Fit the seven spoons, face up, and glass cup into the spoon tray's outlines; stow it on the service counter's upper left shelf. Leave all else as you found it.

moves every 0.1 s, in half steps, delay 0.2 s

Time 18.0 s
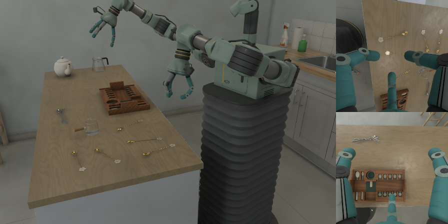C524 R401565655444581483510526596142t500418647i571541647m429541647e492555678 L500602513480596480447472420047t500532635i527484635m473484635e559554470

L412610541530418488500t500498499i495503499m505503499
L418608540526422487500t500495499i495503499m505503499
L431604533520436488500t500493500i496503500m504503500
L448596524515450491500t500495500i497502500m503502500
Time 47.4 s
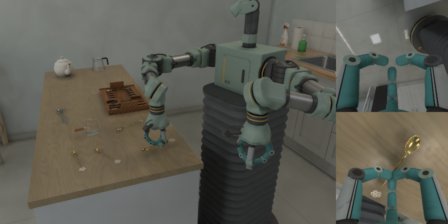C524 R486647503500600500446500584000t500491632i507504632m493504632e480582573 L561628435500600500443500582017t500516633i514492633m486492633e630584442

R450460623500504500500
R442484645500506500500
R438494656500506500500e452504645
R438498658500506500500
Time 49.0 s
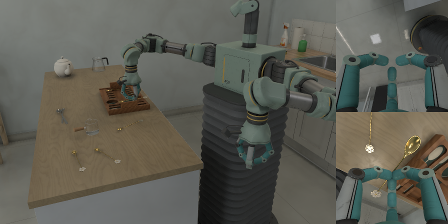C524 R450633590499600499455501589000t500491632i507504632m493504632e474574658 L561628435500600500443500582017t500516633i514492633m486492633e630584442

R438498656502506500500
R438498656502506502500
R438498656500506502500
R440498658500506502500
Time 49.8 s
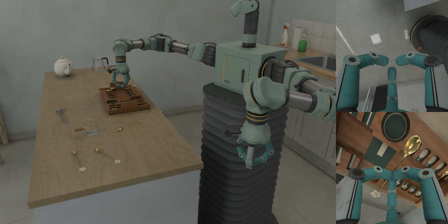C524 R430633642498600498462501592000t500491632i507504632m493504632e489580683 L561628435500600500443500582017t500516633i514492633m486492633e630584442

R455516616502504502500
R468532581
R481546550
R492556524
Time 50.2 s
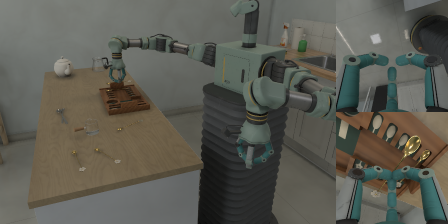C524 R421635665498600498464501593000t500491632i507504632m493504632e491580684 L561628435500600500443500582017t500516633i514492633m486492633e630584442

R500562508
R502556502
R504544499
R504526499
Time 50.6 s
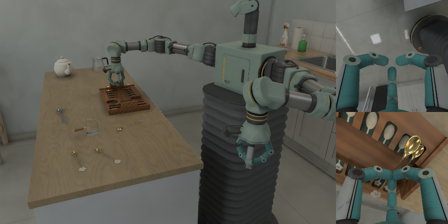C524 R418643671497600499465500594000t500491632i507504632m493504632e490583683 L561628435500600500443500582017t500516633i514492633m486492633e630584442

hold
hold
hold
hold
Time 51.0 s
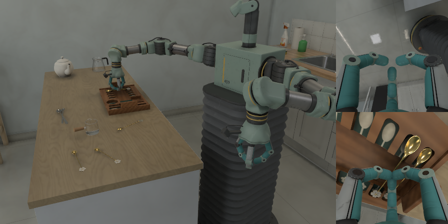C524 R418650671497600499465500594000t500491632i507504632m493504632e489584683 L561628435500600500443500582017t500516633i514492633m486492633e630584442

hold
hold
R504496497
hold
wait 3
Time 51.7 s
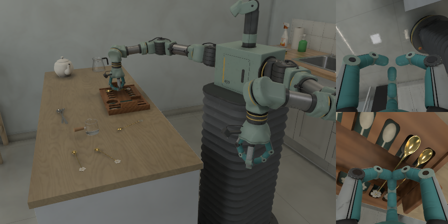C524 R418650671497600499465500594000t500491632i507504632m493504632e490584683 L561628435500600500443500582017t500516633i514492633m486492633e630584442

R504494499
R506494499498500502500
R508496499
R508498500499500504500
R508504500
R506508501
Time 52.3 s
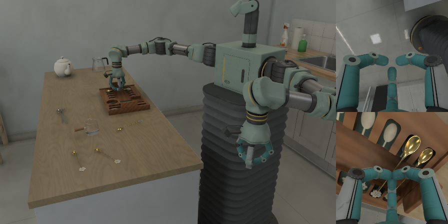C524 R419649671496600498465500594000t500491632i507504632m493504632e490584684 L561628435500600500443500582017t500516633i514492633m486492633e630584442

R504508499
R502506498
hold
hold
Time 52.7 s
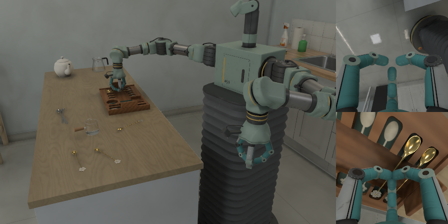C524 R419651671495600498465500594000t500491632i507504632m493504632e491585685 L561628435500600500443500582017t500516633i514492633m486492633e630584442

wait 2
Rt500501499i498499498m502499498
Rt500497500i502501499m498501499
Rt500495500i505503500m495503500
Rt500494501m494503501
Ri504502501
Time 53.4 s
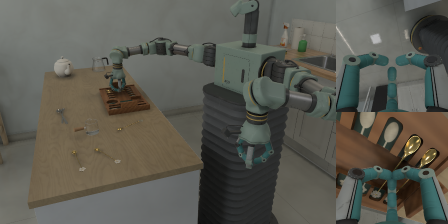C524 R419652671495600498465500594001t500491632i507505632m493504632e491585685 L561628435500600500443500582017t500516633i514492633m486492633e630584442

Rm498501501
hold
R504494501
R504488501t500501500
R504480501
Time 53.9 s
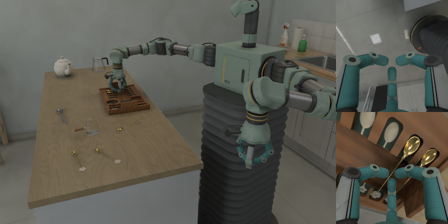C524 R419652671495600498465500594013t500485633i512507633m487507633e491585685 L561628435500600500443500582017t500516633i514492633m486492633e630584442

R504466499
R504452499
R504426497500502500500
R508408488500510500500t500496500i504502500m497502500
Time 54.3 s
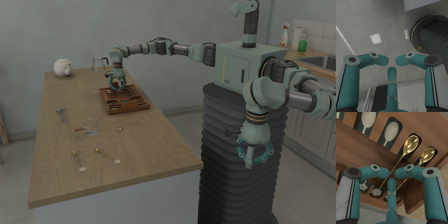C524 R419649671495600498465500594013t500486633i512507633m487507633e491584685 L561628435500600500443500582017t500516633i514492633m486492633e630584442

R520414454500534498500
R532438413497564496500
R544466378497588496500
R551484360497602496500t500499500
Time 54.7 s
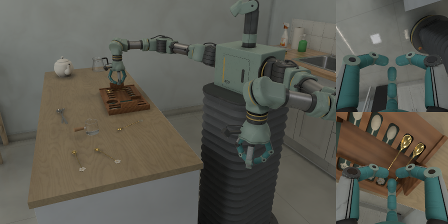C524 R420637669495600498470500595018t500483633i515509632m486508633e492582686 L561628435500600500443500582017t500516633i514492633m486492633e630584442

R554494356497608496500
R556496353495612497500
R556496353495614497500
R557496349495614497500
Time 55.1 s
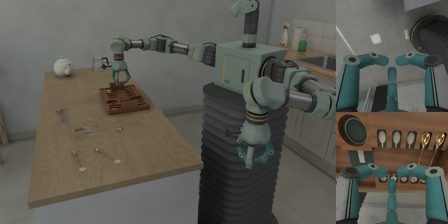C524 R427633648496600499521502598021t500482633i516509633m484509633e490581684 L561628435500600500443500582017t500516633i514492633m486492633e630584442

R557496347495616497500e451490432
R557496347497616496500e450494426
R557496347497618496500e445496411
R557496347497618496500
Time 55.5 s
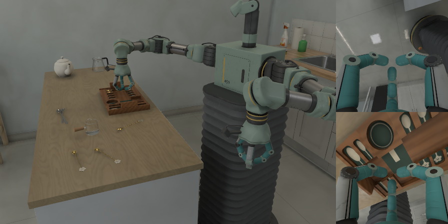C524 R435633624497600499575503566021t500482633i516509633m484509633e484581676 L561628435500600500443500582017t500516633i514492633m486492633e630584442

R557498347497618496500
R557496347497618496500
R557498349497616496500
R554500354498612498500e460518371
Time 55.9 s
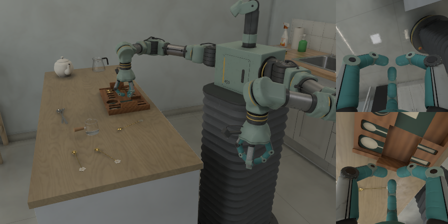C524 R444633599498600500600502507021t500482633i516509633m484509633e475581662 L561628435500600500443500582017t500516633i514492633m486492633e630584442

R549510373500598498500e470518384
R540522397500582498500e478526402
R528542432500556498500
R515558463498532498500
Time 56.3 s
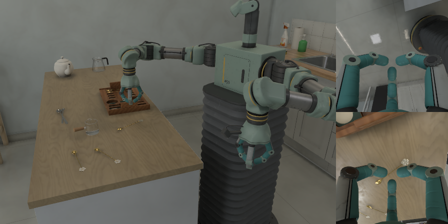C524 R452633574500600500585500448021t500482633i516509633m484509633e468583643 L561628435500600500443500582017t500516633i514492633m486492633e630584442

R506570487498514500500
R502576500
R502568502
R502556502
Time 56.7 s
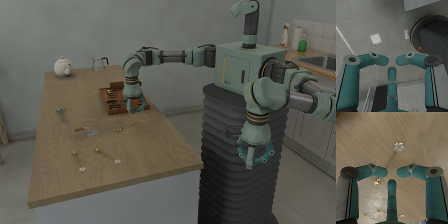C524 R455642565500600500570500428021t500482633i516509633m484509633e467590635 L561628435500600500443500582017t500516633i514492633m486492633e630584442

R502534500
R502516502
hold
hold
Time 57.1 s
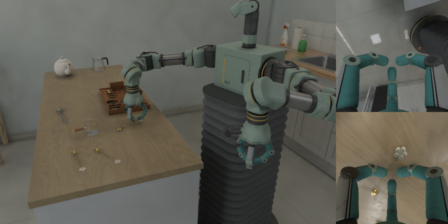C524 R455652565500600500569500428021t500482633i516509633m484509633e467596635 L561628435500600500443500582017t500516633i514492633m486492633e630584442

hold
R500498502
hold
R500502502
R500506502
R500510502
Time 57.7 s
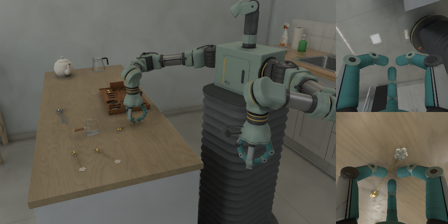C524 R455653565500600499569500428021t500482633i516509633m484509633e467596635 L561628435500600500443500582017t500516633i514492633m486492633e630584442

R500514502
R502514502500498500500
R502512502
R502508502
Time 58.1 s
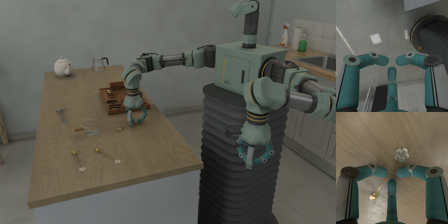C524 R455655565500600499569499428021t500482633i516509633m484509633e468597635 L561628435500600500443500582017t500516633i514492633m486492633e630584442

R500504502
R500502502
hold
hold
Rt500502500i498499500m502499500
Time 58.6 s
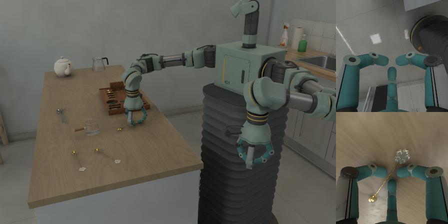C524 R455656565500600499570500429020t500482632i516509632m485509633e468598635 L561628435500600500443500582017t500516633i514492633m486492633e630584442

R501500504t500505500i496498500m504498500
hold
Rt500504500i496498500m504498500
Rt500504500i496498500m504497500
Ri496498500m504497500
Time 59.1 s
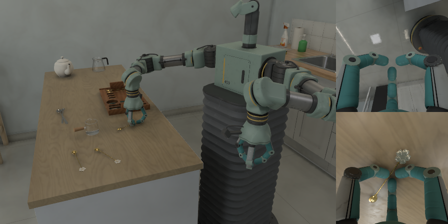C524 R455656565500600499570500429012t500486632i513508632m488507632e468598635 L561628435500600500443500582017t500516633i514492633m486492633e630584442

Rt500504500i496498500m504498500
Rt500504500i496498500m504498500
Rt500499500i496497500m504498500
R502500502i496497500
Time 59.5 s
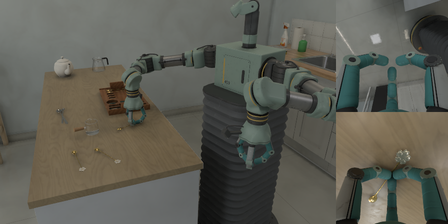C524 R455656565500600499570500429003t500491632i508505632m492505632e468598635 L561628435500600500443500582017t500516633i514492633m486492633e630584442

Rt500501500i500499499m501499499
Rt500504499i497498497m503498497
R500500502t500505498i496498496m505498496
hold
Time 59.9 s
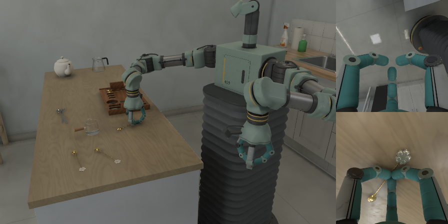C524 R455656565500600499570500429001t500490632i507504633m493503633e468598635 L561628435500600500443500582017t500516633i514492633m486492633e630584442

hold
R502494502 L485486517510514508500t500503500i503498500m497498500
R502490502 L463472533522528518500
R502484502 L434454559537548534500
R500472502 L411442578545562546500
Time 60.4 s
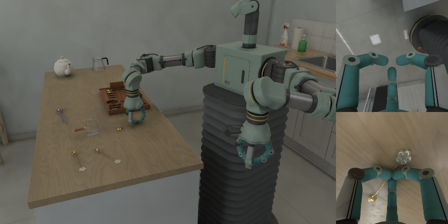C524 R455656565500600500570500429001t500491632i507505633m493504633e468598635 L560627436498600503446497584020t500518633i515491633m485491633e630584442

R502436502500498498500 L395432593548570560500
R505400495495494497500 L390430598548572570500
R518380474479480488500 L390428600545568579500
R531384449461462479500 L390430598542564584500
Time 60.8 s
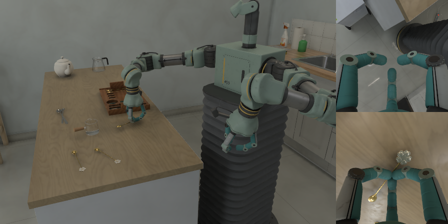C524 R455650565501600499570499429001t500491632i507505633m493504633e467596635 L545618449479593531482465592023t500519633i517490633m483490633e625586441

R547398426442444472500 L390430600537558591500
R555408412425432471500 L389430600532552596500
R559416403414430475500 L387432601529544600500
R561418401407432481500 L387432601528538605500
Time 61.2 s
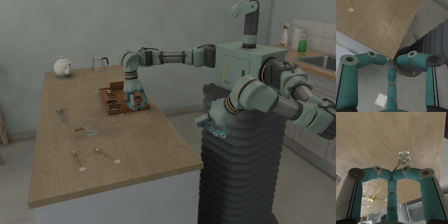C524 R461632555514597479582477448001t500491632i507505633m493504633e467590635 L526606466458567562535449579023t500519633i517490633m483490633e616594441

R562420399402438488500 L387434603526528607500
R562420399397442493500 L390436600524520605500
R562420399394450499500 L402446594519510590500
R564422398389458503500 L417458587515506568500
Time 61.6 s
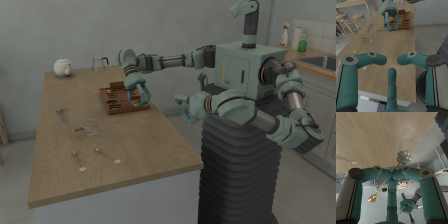C524 R471619538538574445589455501001t500491632i507505633m493504633e468599634 L507595483446527580574471560023t500519633i517490633m483490633e604608445

R566422396387466507500 L435472577508502541500
R566426398388476509500 L452484568
R557436412402484510500 L466492555
R546450430422494508500 L475496541
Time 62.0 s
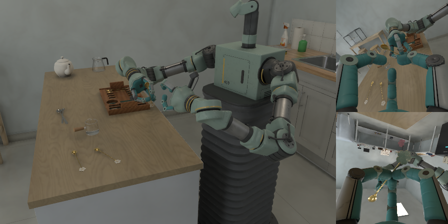C524 R481605520553533422584472546001t500491632i507505633m493504633e471615627 L493588497444500583583496556023t500519633i517490633m483490633e589622454

R528468456450498505500 L487496527
hold
R507492495
hold
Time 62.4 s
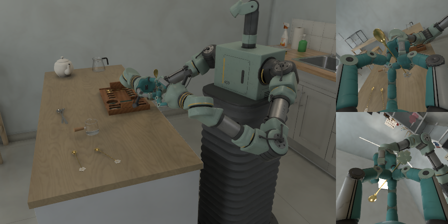C524 R488597509556502417583498556001t500491632i507505633m493504633e477629615 L489587503444498583583497556023t500519633i517490633m483490633e583624457

hold
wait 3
R504500501 L502498502
hold
hold
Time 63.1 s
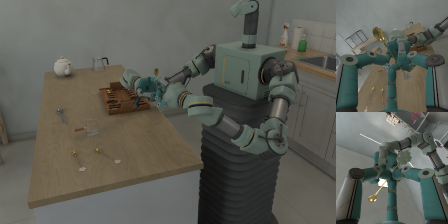C524 R488596508556500417583499556001t500491632i507505633m493504633e478631614 L489587503444499583583497556023t500519633i517490633m483490633e583624457

hold
hold
L499498506
L496498511
L491500518
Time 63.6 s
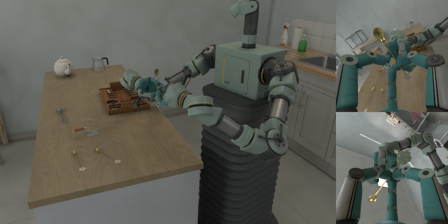C524 R488597508556500417583499556001t500491632i507505633m493504633e478631614 L489587503444499583583497556023t500519633i517490633m483490633e583624457

L490500522
L486500525
L486500525
L490500520
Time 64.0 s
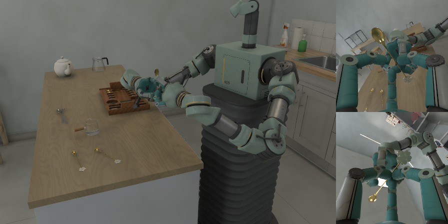C524 R488597508556500417583499556001t500491632i507505633m493504633e478631614 L488588506444499583583497556023t500519633i517490633m483490633e582624458

L495500515
L498498509
hold
hold
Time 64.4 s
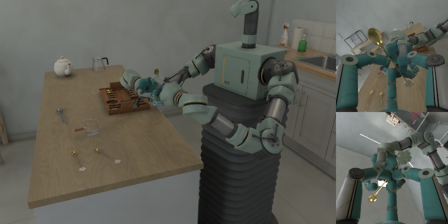C524 R488597508556500417583499556001t500491632i507505633m493504633e478631614 L485588509444499583583497556023t500519633i517490633m483490633e579624459

Lt500495500i496503500m505503500
hold
Lt500495501i495503500m505503500
Lt500496500i495502499m505503499
L502496502502500500500t500496500i495502500m505503500
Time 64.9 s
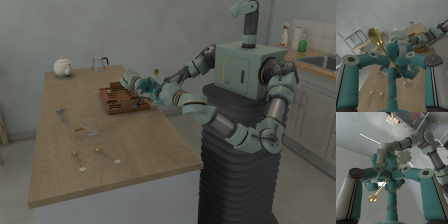C524 R488597508556500417583499556001t500491632i507505633m493504633e478631614 L485588509444499583583497556016t500516632i515492633m486492633e579624459

Lt500495500i496502500m505503500
Lt500495500i496503500m505503500
Lt500501500i496503500m500500499
Li495503500
